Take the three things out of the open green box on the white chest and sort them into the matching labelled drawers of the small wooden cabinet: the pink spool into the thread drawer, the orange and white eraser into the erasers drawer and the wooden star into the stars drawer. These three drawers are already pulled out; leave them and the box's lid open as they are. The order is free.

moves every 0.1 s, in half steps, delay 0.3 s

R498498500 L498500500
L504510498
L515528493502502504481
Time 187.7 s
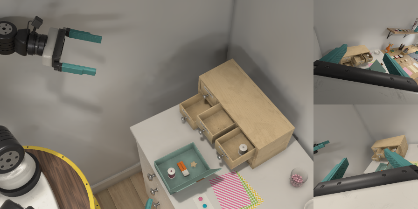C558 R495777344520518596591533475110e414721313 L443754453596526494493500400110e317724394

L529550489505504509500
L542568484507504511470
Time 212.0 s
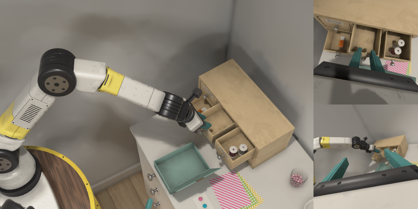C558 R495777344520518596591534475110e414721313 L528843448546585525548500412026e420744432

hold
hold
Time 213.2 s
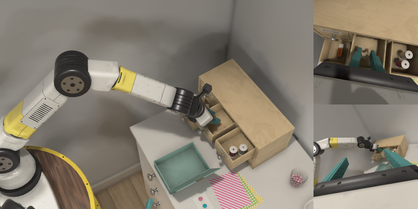C558 R495777344520518596591534475110e414721313 L535853453547585526548500412026e427752434

L500518502500500500510e512514495
L498508502500500500507e509510495
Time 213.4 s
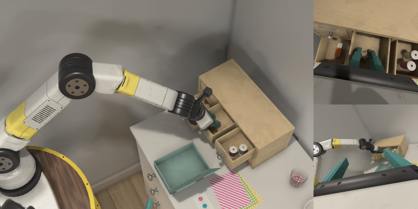C558 R495777344520518596591534475110e414721313 L535858454547585526548500412026e429754433

L498502500
hold
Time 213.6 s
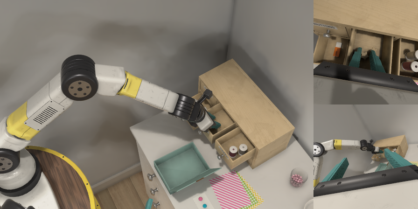C558 R495777344520518596591534475110e414721313 L536860454547585526548500412026e430755433

hold
hold
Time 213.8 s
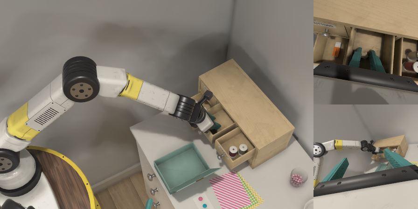C558 R495777344520518596591534475110e414721313 L536861454547585526548500412029e430755432

hold
hold
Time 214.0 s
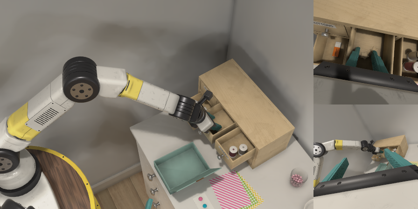C558 R495777344520518596591534475110e414721313 L536861454547585526548500412033e430755432

L494480499
L492458497
L488436497
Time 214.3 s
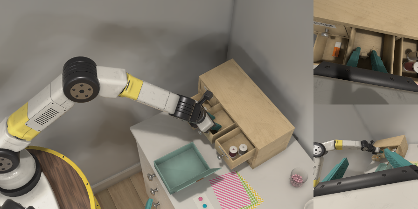C558 R495777344520518596591534475110e414721313 L536861454547585526548500412033e430755432

L482420496500502498500
L463414491503504494500
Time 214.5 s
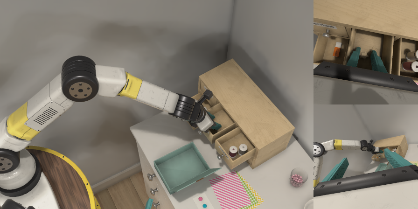C558 R495777344520518597591534476110e414721313 L535855454547585526548500412033e428753433

L439420484503508490540
L422434479505510488540
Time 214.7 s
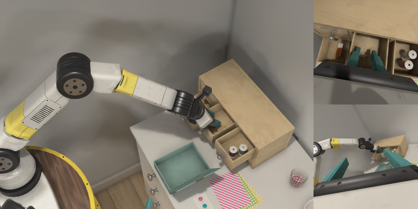C558 R495777344519518597591534476110e414721313 L534849453547584526547500412033e424748433

L413446480507510489540
L411452480505508488540
